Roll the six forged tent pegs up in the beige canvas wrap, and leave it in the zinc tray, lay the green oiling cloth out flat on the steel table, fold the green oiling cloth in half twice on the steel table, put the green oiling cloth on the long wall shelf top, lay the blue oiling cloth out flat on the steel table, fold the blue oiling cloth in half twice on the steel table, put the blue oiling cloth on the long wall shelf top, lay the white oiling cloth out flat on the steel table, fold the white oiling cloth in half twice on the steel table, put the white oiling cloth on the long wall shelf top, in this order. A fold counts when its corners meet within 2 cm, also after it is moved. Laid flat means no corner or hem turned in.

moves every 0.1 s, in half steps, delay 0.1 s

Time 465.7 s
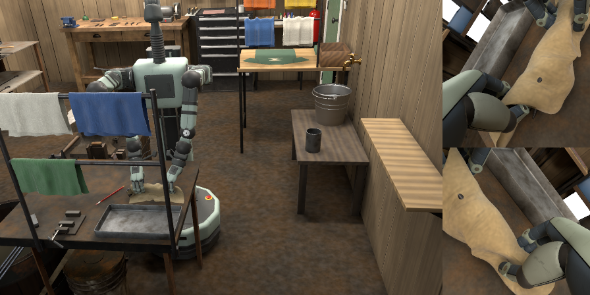C528 R401742606509600499505498400008t513530604i517550605m503550605r490554602e357639651 L433741603493600501547502588000t521457600i517447606m503454605r490456602e462631652

R499484503t501512496i500492498m500497499 L499488503t494491496i499515495m500505498
R499486503t501513495i500491497r500498499 L499490503t495487493i499518493m500506497
R501490502t501514495i499490497m500496499 L501492502t496483491i500520492m500507497
R501492502t502515494i499490496m500495498 L501492502t497480488i501522490m501508496
Rt502515494i499489496 Lt498477485i500525489m501509495
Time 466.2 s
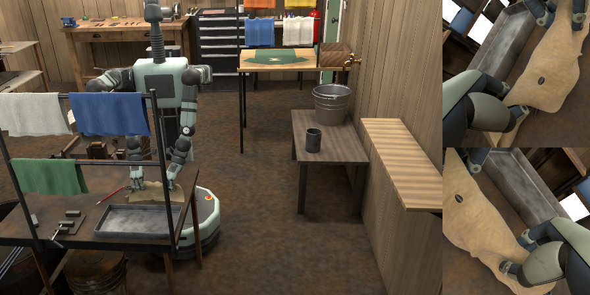C528 R401739606509600499505498400005t512532603i517549605m503549605r490552601e356637651 L433739603493600501547502588000t521457600i517447606m503454605r490456602e462629652

Rt502515494i500489496m500496498 Lt498474481i500527487m501510494
Rt502515494
Rt502516493i499489495m501496498 Lr500501500
Rt502517492i499488495r500499500 Lt497475482i500527487
Rt502518492i499487495m500495498 Lm500508496
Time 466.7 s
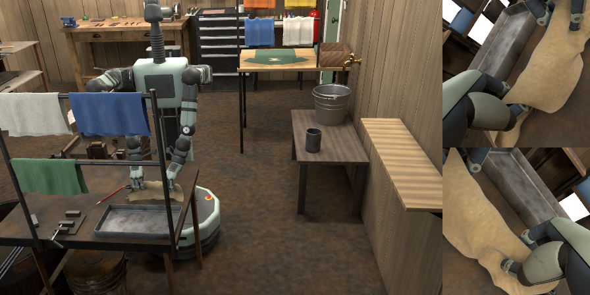C528 R401739606509600499505498400001t513534603i517548605m504548604r490552601e356637651 L433739603493600501547502588000t522456600i517447606m504457603r490457602e462629652

Rt503519491m500495498
R501496502t503520491r500499500
Rt503521490i499485494m501494498
Rt503522489m500494497r500498500
Rt504523488i500483493m500493497
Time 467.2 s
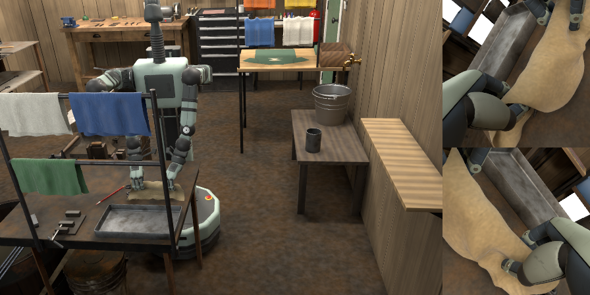C528 R401739606509600499505498400001t512535603i515548605m504547604r490550601e356637651 L433739603493600501547502588000t522455600i517447606m503458603r490457602e462629652

Rt505524488r500498499
Rt505525487i502482492r500497499
Rt505526486m501493496
Rt505527485i501481491m501492496
Ri497481491
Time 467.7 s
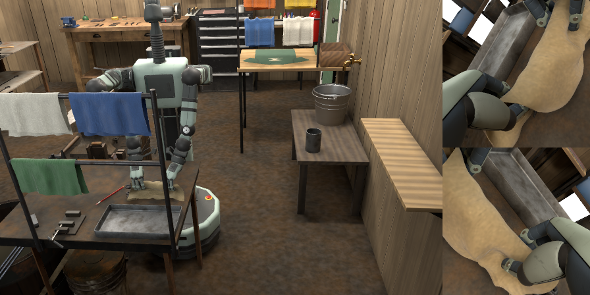C528 R401739606509600499505498400000t513535603i519548605m504547604r489550601e356637651 L433739603493600501547502588000t522455600i517447606m503458603r490457602e462629652

Rt505528484
Rt506529483i499479490m500491496
Rr501497499
Rt506530481m500491495
Rt506531481i498478489m500491495r500496499
Rt506532480m500490495
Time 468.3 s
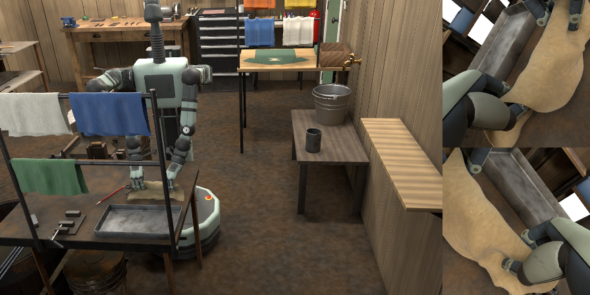C528 R401739606509600499505498400000t512536602i519548605m504547604r490550601e356637651 L433739603493600501547502588000t522455600i517447606m503458603r490457602e462629652

R501496506t506532479i498477488 L500498504
R500494509t506533478i498476488r501495498e493506499 L500496509
R501492513e493504499 L501494513
R501492518e498496501 L501492518
R503492521 L501492522
